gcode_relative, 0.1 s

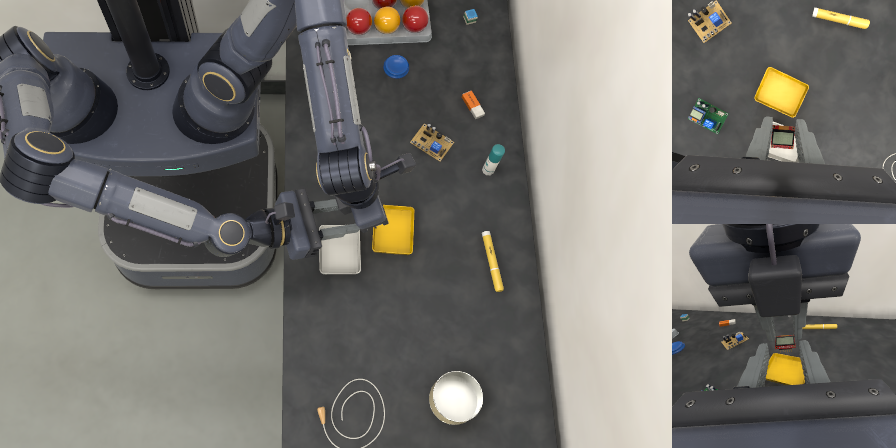R 355 411 944, -25 93 -27, 97 26 0, 36. L 343 460 941, -8 29 -95, 97 26 0, 27. Camera 833 345 2182, -35 3 -94, 1 100 3

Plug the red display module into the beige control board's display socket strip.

T2 G91 G1 X0.0 Y0.0 Z0.0 A0.0 B0.0 C0.0 S11.7
